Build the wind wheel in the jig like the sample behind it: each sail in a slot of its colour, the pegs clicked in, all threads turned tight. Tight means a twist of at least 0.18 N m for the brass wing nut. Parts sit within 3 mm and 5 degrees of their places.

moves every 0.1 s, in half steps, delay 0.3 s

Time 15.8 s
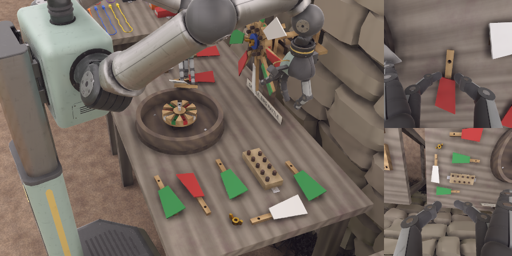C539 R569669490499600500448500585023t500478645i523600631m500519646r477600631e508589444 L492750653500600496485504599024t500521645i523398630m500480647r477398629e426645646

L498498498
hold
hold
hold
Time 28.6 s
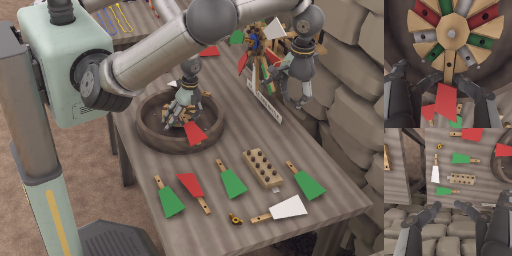C539 R569670489499600500448500585023t500478645i523600631m500519646r477600631e508589444 L496743557494599491593509536021t500521644i523418643m500482646r477414642e459631612

Li500493494r500490491
Li500496496r500492493
Li500497498r500493494
L498498500
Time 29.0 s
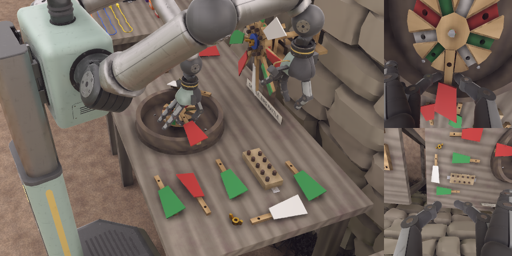C539 R569670489499600500448500585023t500478645i523600631m500519646r477600631e508589444 L496743557494599491593509536023t500522645i523401632m500481646r477405636e459631612

hold
Lr500496497
L498480500
L498448502e490462500
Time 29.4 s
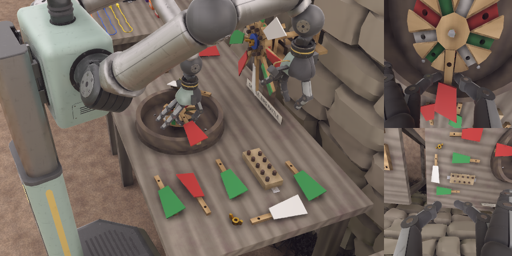C539 R569670489499600500448500585023t500478645i523600631m500519646r477600631e508589444 L496743557494599491593509536023t500521645i523397629m500481646r477400632e459631612

L501442526502490502500r500499499
L509462568508470504500
L518482602510454506500
L522492614512450508500
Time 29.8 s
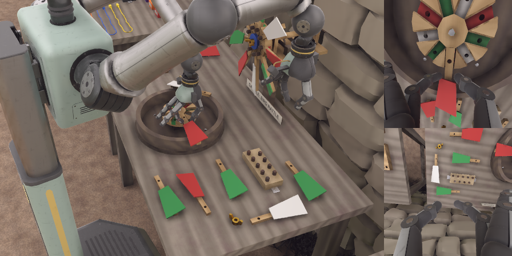C539 R569670489499600500448500585023t500478645i523600631m500519646r477600631e508589444 L496738557494599490593509536023t500521645i523398629m500481646r477398629e458627612

L524496616512450510500
L522496612512450510500
L520496606510452510500
L520496600508454510500
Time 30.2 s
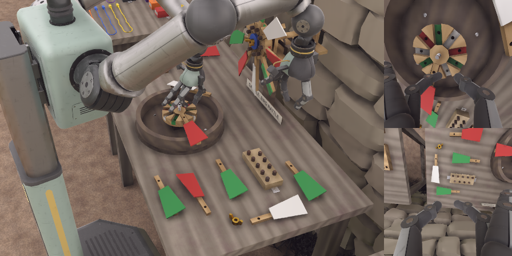C539 R569670490499600500448500585023t500478645i523600631m500519646r477600631e508589445 L500732576492600495578509562023t500521645i523398629m500481646r477397629e453624619

L514502584506464508500
L509512554504476506500e512516490
L503512528504488504500e512512488
L500504508e508504490
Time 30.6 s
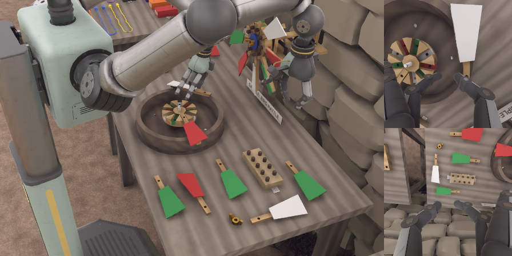C539 R569670489499600500448500585023t500478645i523600631m500519646r477600631e508589444 L506732602484599497546510588023t500521645i523398629m500481646r477397629e452627621

hold
L496498500500500498500
hold
hold
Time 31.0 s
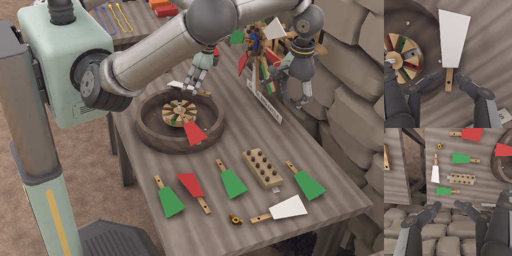C539 R569670489499600500448500585023t500478645i523600631m500519646r477600631e508589444 L507734607481598497539510592023t500521645i523398629m500481646r477397629e453628620

L498520502
L500538502t500498500m500501501
L498538502t500495500m500504501
L496526502t500495500
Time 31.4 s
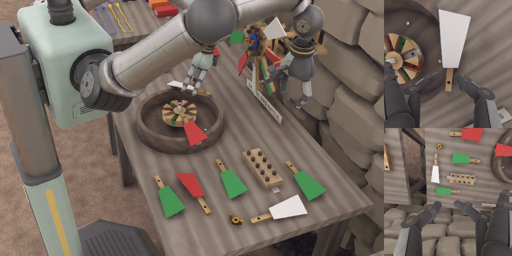C539 R569670489499600500448500585023t500478645i523600631m500519646r477600631e508589444 L507734608482598497539509592023t500521645i523398629m500481646r477397629e453629620

L496514500t500495500m500506500
Lt500495500m500506500
Lt500499500m500503500
Lt500488495i500501501m500518492r500503502
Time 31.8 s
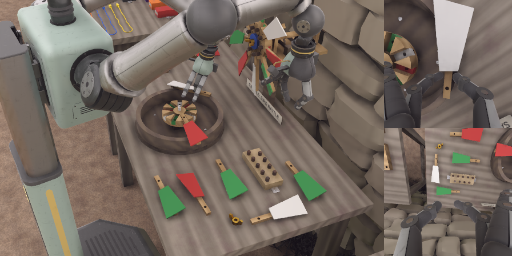C539 R569670489499600500448500585023t500478645i523600631m500519646r477600631e508589444 L507741608482598497539510592017t500518645i523398629m500483647r477397629e454633620

Lt500476488i500504504m500534479r500506505
Lt500467480i500507506m500543467r500506505
Li500507506m500541470r500506505
L496494498t500467480i500507505m500542470r500506505
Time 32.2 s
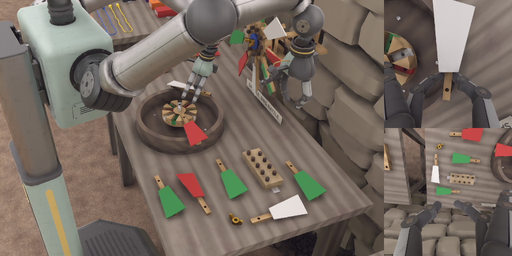C539 R569670489499600500448500585023t500478645i523600631m500519646r477600631e508589444 L507742608482598498539509592012t500517645i523398629m500487647r477398630e454634620

L496476498t500468481i500507505r500507505
L496454498i500505504r500507504
L496446500i500506504r500507504
L496450502i500504502r500507504
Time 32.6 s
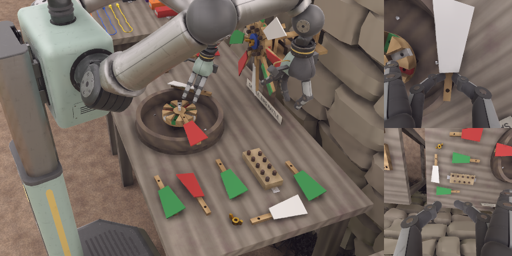C539 R569670490499600500448500585023t500478645i523600631m500519646r477600631e508589444 L507741608482598497539509592009t500515644i523407637m500489646r477406636e454632620

L498470502i500501500r500507504
Lr500507504
hold
hold
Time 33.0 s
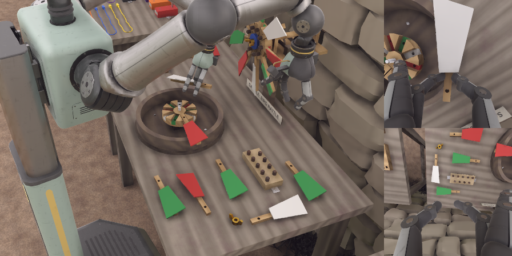C539 R569670489499600500448500585023t500478645i523600631m500519646r477600631e508589444 L507731608483598497539509592009t500515644i523416643m500488646r477415642e452627621

L486496494500518500500
L474494485502538502500
L462498477504558502500
L455504469504572500500e498468488
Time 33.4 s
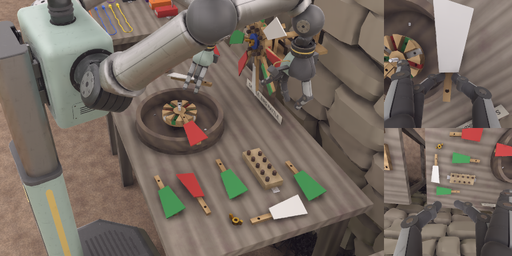C539 R569670489499600500448500585023t500478645i523600631m500519646r477600631e508589444 L507731608482598497539509592009t500515644i523416643m500488646r477420645e452627621

L451508467502580500500
L449510467502582500500e492484502
L449512469504580500500e492496508
L455512473504572498500e496492500
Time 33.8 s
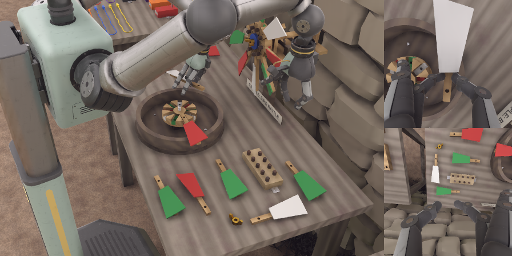C539 R569670489499600500448500585023t500478645i523600631m500519646r477600631e508589444 L499731602483598509577507563009t500515644i523416643m500488646r477421645e451619619

L468516481502552498500
L480520488500528500500
L490514496500512500500
L496506500
